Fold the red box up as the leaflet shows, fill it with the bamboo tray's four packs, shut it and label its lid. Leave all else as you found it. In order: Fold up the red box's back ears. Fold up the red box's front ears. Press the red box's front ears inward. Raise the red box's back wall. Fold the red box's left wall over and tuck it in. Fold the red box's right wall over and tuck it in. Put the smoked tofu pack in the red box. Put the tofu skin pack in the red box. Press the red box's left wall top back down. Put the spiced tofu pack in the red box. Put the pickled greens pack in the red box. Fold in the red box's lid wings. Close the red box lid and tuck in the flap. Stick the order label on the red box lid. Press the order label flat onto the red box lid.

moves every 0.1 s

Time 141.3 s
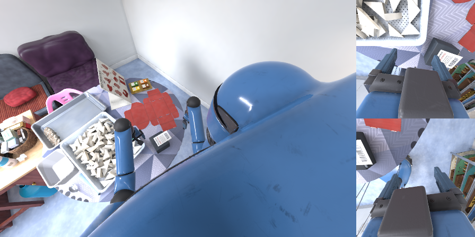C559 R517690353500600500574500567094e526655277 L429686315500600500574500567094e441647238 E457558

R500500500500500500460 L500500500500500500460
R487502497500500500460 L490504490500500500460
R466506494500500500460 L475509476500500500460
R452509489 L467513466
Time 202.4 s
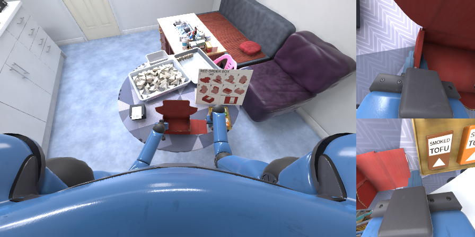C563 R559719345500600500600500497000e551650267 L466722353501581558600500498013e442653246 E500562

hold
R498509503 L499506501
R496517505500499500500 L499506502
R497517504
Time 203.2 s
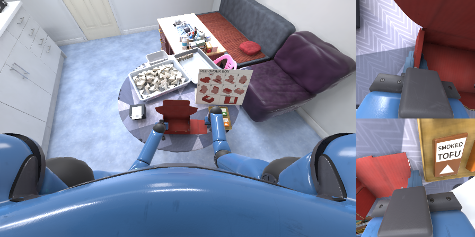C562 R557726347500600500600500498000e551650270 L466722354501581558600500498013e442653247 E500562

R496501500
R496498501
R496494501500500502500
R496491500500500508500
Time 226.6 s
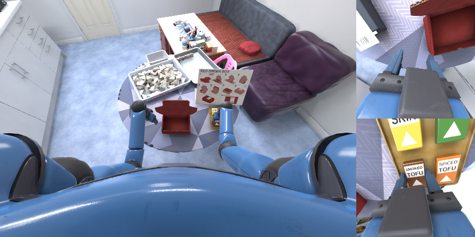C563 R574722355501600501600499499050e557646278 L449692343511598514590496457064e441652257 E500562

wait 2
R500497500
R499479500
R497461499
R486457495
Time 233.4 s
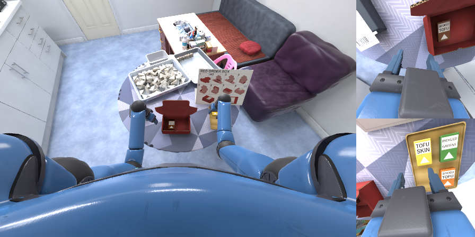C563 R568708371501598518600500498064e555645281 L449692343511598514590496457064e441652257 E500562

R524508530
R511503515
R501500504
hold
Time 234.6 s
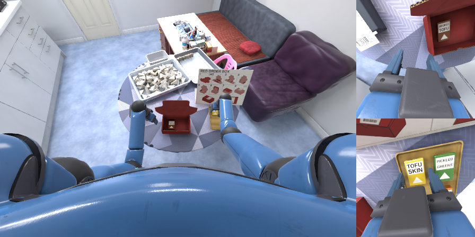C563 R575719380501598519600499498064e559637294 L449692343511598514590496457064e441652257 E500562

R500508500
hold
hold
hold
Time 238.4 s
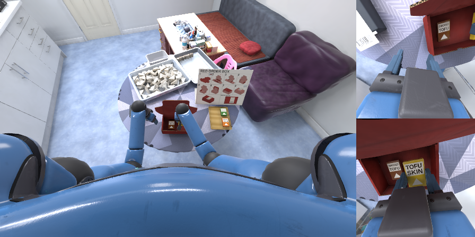C563 R502703349501598519600499499049e537650266 L449692343511598514590496457064e441652257 E500562

R500532500
R501537499
R500534500
R500524500
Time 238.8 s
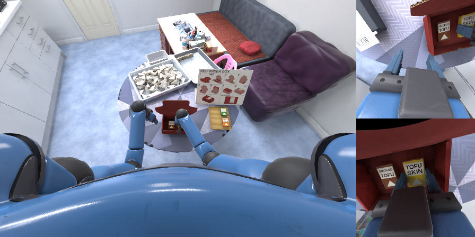C563 R502719348501598518600499499049e537649267 L449692343511598514590496457064e441652257 E500562

R500513499
R500506499
R500504500
hold
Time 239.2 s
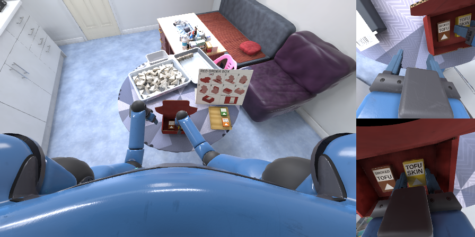C563 R502722348501598519600499499049e537649267 L449692343511598514590496457064e442652257 E500562

R500500500
hold
hold
R500500500500500500515
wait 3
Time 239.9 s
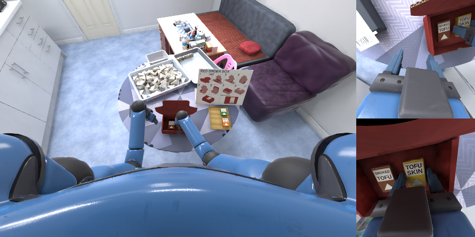C563 R502722348501598519600499499064e537649267 L449692343511598514590496457064e441652257 E500562

hold
hold
R500488499
R500467500
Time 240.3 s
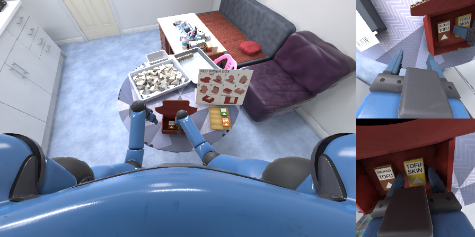C563 R502718348501598519600499499064e537649267 L449692343511598514590496457064e441652257 E500562

R504455500
R513454499499500500500
R525464499497500500500
R538479499495500500500
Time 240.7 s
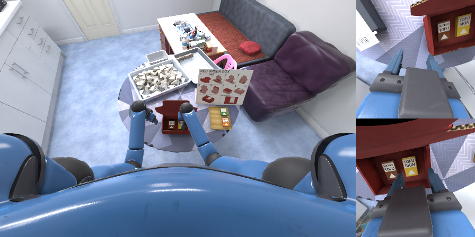C563 R510701348500599516600500499064e540650265 L449692343511598514590496457064e442652257 E500562

R548490499494500499500
R551497499494500499500
R551500499494500500500
R550501499495500500500
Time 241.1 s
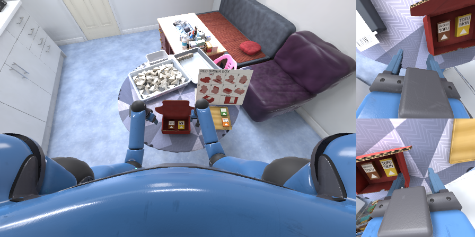C563 R532700348500600507600500499064e545651265 L449692343511598514590496457064e441652257 E500562

R550502500496501499500
R550503501496501499500
R550505502496500499500
R550508504
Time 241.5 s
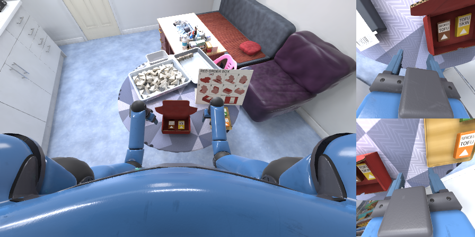C563 R554701348501600502600499499064e550650267 L449692343511598514590496457064e441652257 E500562

R548509506
R548510508
R548511508500501500500
R548511508
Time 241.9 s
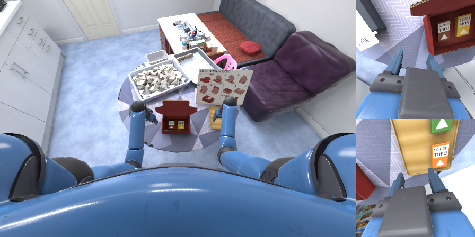C563 R575706351500600501600500498064e555648272 L449692343511598514590496457064e441652257 E500562

R548511508
R548511508
R537508506
R517503503
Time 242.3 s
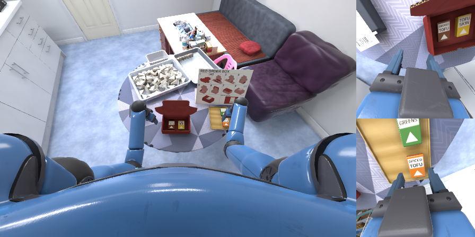C563 R593711354500600501600500498064e563645279 L449692343511598514590496457064e441652257 E500562

hold
R499499500
hold
hold
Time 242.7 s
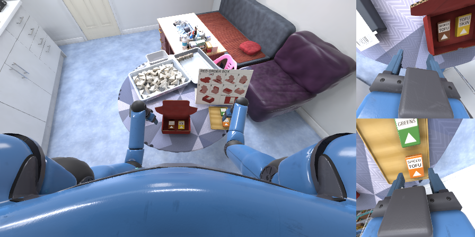C563 R593710354501600502600499498064e564645279 L449692343511598514590496457064e442652257 E500562

hold
L507503502499495503460
L514507503498491505460
L517508504497489506460
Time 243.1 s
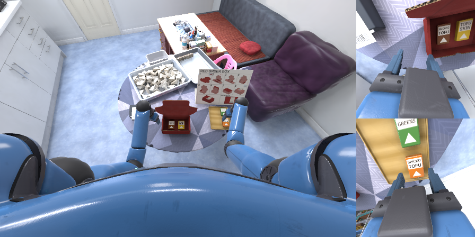C563 R593710354501600502600499498064e563645279 L453695344504599513594500465064e442652258 E500562

L516508504497488506500
L516508504498489506460
L516508504498489506460
R500500499 L516509503497488506467
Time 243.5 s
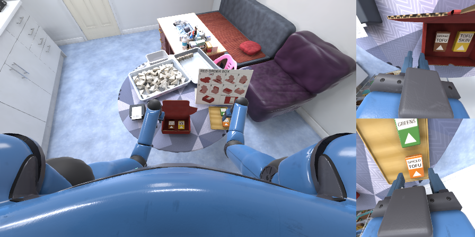C563 R593710354501600502600499498064e563645279 L460698346493599508598508482012e446651263 E500562

L515511504497489506500
L515516505497489506500
L514520505498489506500
L509517503499493504500
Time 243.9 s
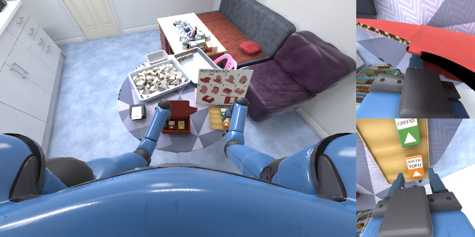C563 R593711354501600502600499498064e563645279 L467706348483598502598517498000e450649270 E500562

L503511501
L500507499
L499506499
L499508499
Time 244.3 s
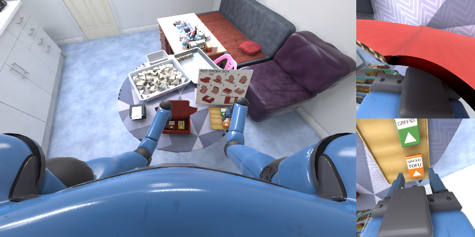C563 R593710354501600502600499498064e563645279 L467708349482598503598518499000e451648272 E500562

L500509499
hold
L499509499
hold
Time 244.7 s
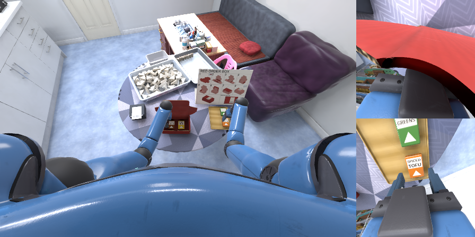C563 R593711354501600502600499498064e563645280 L467709349482598502598518499000e451648272 E500562

hold
hold
R500502501
R500512502 L499510499
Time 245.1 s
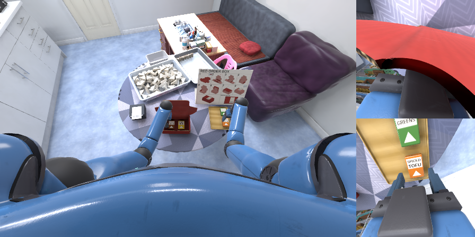C563 R593711354501600502600499498064e563645280 L467709349482598502598518499000e451648272 E500562

R500522502 L498508499500501499500
R500523502 L496494498500502498500
R500520502 L493479497501505497500
R500513501 L488475497503509495500
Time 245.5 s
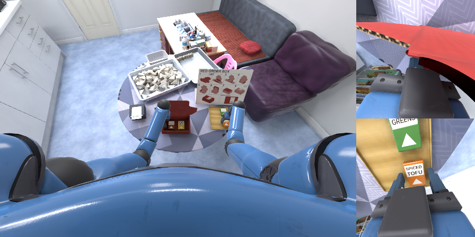C563 R593721354500600501600500498064e564644280 L465703347485599504599515493000e450649269 E500562

R500507499 L483480494503512493500
L481486493503513493500
L482488494503513493500
L482488494503513493500
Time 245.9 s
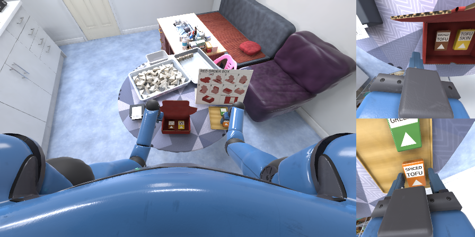C563 R594722355501600502600499498064e564643282 L457697345498599511597505475000e445651262 E500562

L482489495503513493500
L483489494503513493500
L484489494503512494500
L490493496502507496500
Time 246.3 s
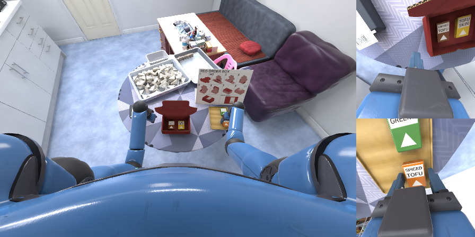C563 R594722354501600502600499498064e564643282 L450692343510598515590497457000e442652256 E500562

hold
L500500500
R500501500
R500501500500500500481
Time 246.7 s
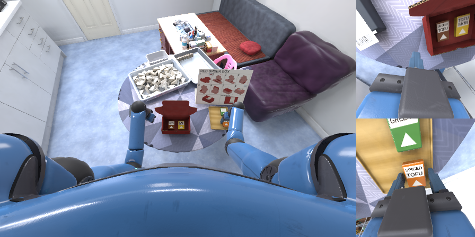C563 R593722354501600502600499498064e564643281 L450692342511598514590496457000e441652256 E500562

hold
hold
hold
hold
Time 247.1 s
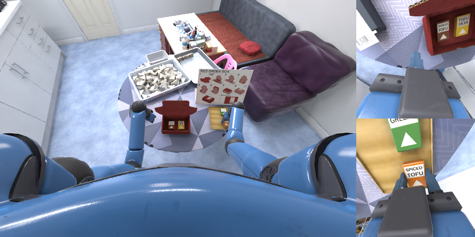C563 R593722354501600502600499498050e564643282 L450692343511598514590496457000e442652256 E500562

hold
R500496500
R499477500500500500495
R495459499 L500500500500501500500
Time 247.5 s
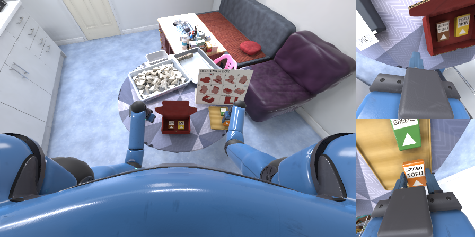C563 R593716354501600502600499498049e564644280 L449692342511598514590496457000e441652256 E500562

R482457497
R468466494 L499499499500500500500
R457479492
R451489491
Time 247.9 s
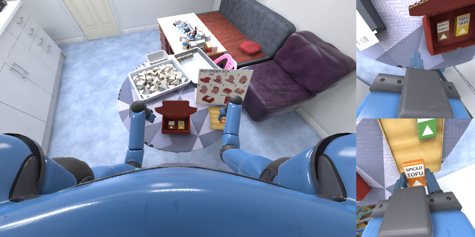C563 R578703352501600502600499498049e558647275 L449692343511598514590496457000e441652256 E500562

R448494491
R448494492
R449495492
R448495492500499500500
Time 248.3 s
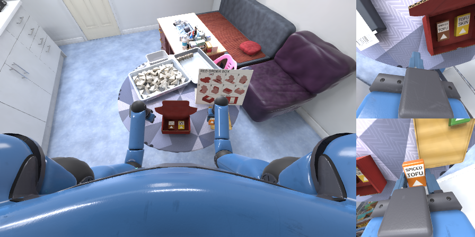C563 R556701348501600502600499498049e551650268 L449692342511598514590496457000e441652256 E500562

R448496494
R448497497 L500500500
R447499499
R447499501
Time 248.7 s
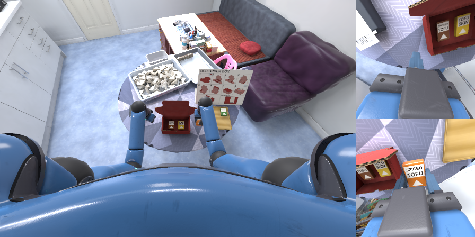C563 R532700347502600502600498498049e546650268 L450692342511598514590496457000e441652256 E500562

R448499501
R448500501
R448500501
R448499501
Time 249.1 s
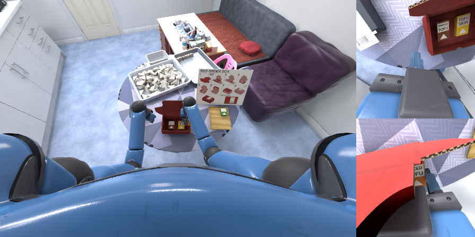C563 R509700348502600502600498498049e538648272 L449692342511598514590496457000e441652256 E500562

R448500502
R448502501
R449507501
R454510501
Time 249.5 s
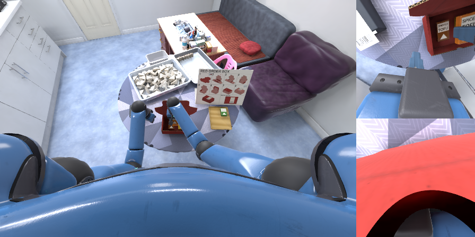C563 R487702349502600502600498499049e529644278 L450692342511598514590496457000e442652256 E500562

R472507500500499501500
R491502500
hold
hold
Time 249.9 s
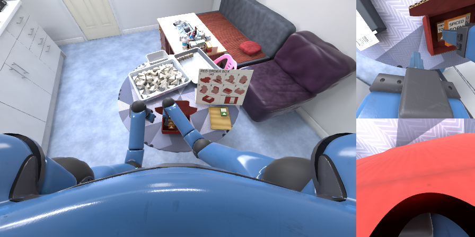C563 R482703349501600502600499499049e525642280 L450692342511598514590496457000e441652256 E500562

hold
R500511500
R499523499
R499526499
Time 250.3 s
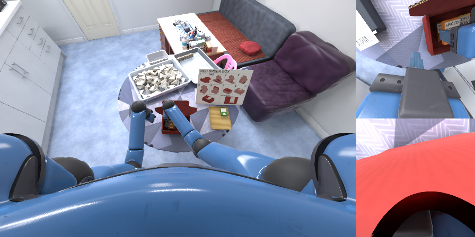C563 R482710348501600501600499499049e525642281 L450692342511598514590496457000e442652256 E500562

R500524500
R500518500
R500512500
R500507500
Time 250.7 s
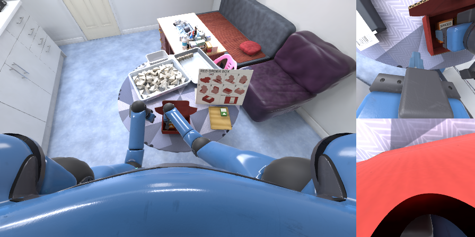C563 R482718348501600501600499499049e524641282 L449692342511598514590496457000e441652256 E500562

R500503499
R500501499
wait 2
R500502500500499500515
hold
